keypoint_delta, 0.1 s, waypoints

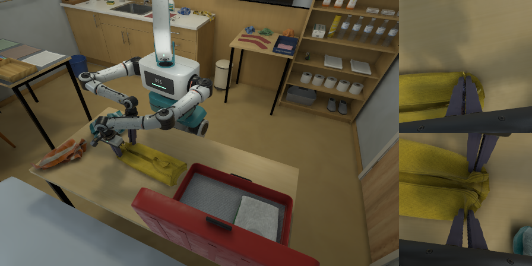R -376 951 917, -9 97 -21, -89 1 45, 9. L -431 951 820, 5 99 13, -89 -1 45, 4. Base. Camera 968, 2 69 73, 100 -3 0

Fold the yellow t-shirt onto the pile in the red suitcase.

R502500499500500502500500502 L501502497506500500498500504 B500500500
